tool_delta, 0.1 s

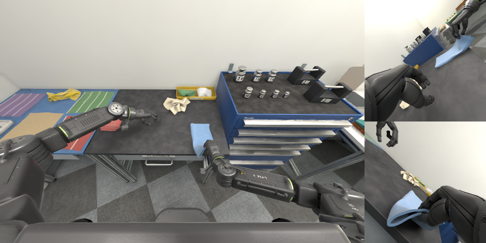R 127 579 308, -6 87 50, -11 -50 86, 2, tips 11 28 105, 20 41 105, 5 44 105, -8 36 47, -18 35 43. L -171 533 437, 28 95 13, -87 30 -40, 22, tips 13 -22 104, 20 -57 105, 5 -57 105, -8 -34 55, -18 -33 50. Base. Head 0 50. Camera 1446, 0 77 64, 100 0 0

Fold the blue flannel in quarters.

R497527493509499502499t504518494i497492497m500493496r500500500l500500500 L500500500500500500499t500501500i500499500m500499500l499500499 B500500500 E501500
